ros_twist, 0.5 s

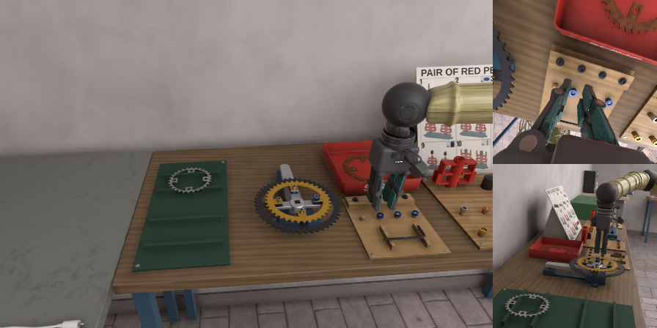R 636 -220 60, 0 0 -100, -18 -98 0, 23. Camera 119 229 558, 81 -20 -55, -25 -97 -2

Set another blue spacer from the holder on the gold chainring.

twist: {linear: {x: -0.001, y: -0.001, z: -0.006}, angular: {x: 0.00, y: 0.00, z: 0.00}}
gripper: {position: 0.023}
